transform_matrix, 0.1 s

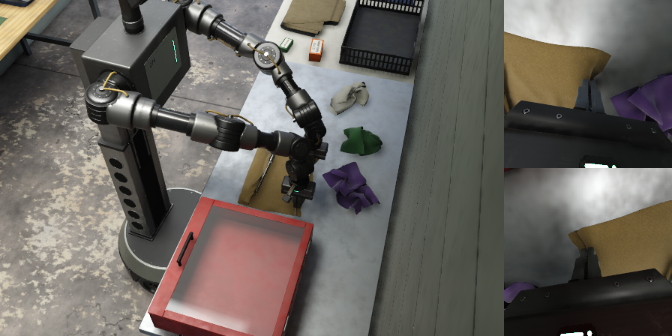R 647 -98 13, 0 0 -100, -100 -6 0, 2. L 637 91 14, 1 0 -100, 100 5 1, 2. Base. Camera 928 -1167 1545, -25 59 -77, 93 36 -3
right matrix: 0.059 -0.998 0.003 0.647 -0.998 -0.059 0.000 -0.098 0.001 -0.003 -1.000 0.013; gripper: 0.002
left matrix: -0.052 0.999 0.007 0.637 0.999 0.052 -0.003 0.091 -0.004 0.006 -1.000 0.014; gripper: 0.002
base: 0.000 0.000 0.000

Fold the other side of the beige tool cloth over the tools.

right matrix: 0.059 -0.998 -0.002 0.644 -0.998 -0.059 0.000 -0.098 0.000 0.002 -1.000 0.010; gripper: 0.005
left matrix: -0.052 0.999 0.004 0.638 0.999 0.052 -0.003 0.091 -0.003 0.004 -1.000 0.011; gripper: 0.001
